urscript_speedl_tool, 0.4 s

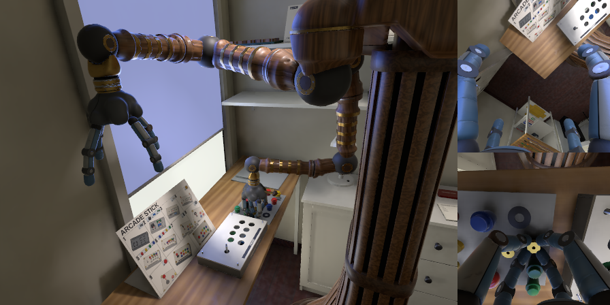R 77 847 1156, 0 100 0, -95 0 -32, 20, tips 0 -19 178, 19 0 178, -1 20 178, -20 -1 178. L -290 272 636, 0 100 0, 47 0 88, 195, tips 0 110 179, 110 0 179, 0 -110 179, -110 0 179. Base. Camera 1722, -3 39 92, 100 7 0

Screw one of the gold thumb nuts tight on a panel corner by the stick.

speedl(in_tool([0.003, 0.000, -0.053, 0.01, 0.00, -0.02]), a=5) # right
rq_move(248) # right
set_thumb([0.000, 0.000, 0.000]) # right
set_index([0.000, 0.000, 0.000]) # right
set_middle([0.000, 0.000, 0.000]) # right
set_ring([0.000, 0.000, 0.000]) # right
speedl(in_tool([0.000, 0.000, 0.000, 0.00, 0.00, 0.00]), a=5) # left
rq_move(0) # left
set_thumb([0.000, 0.000, 0.000]) # left
set_index([0.000, 0.000, 0.000]) # left
set_middle([0.000, 0.000, 0.000]) # left
set_ring([0.000, 0.000, 0.000]) # left
set_base([0.000, 0.000, 0.000])
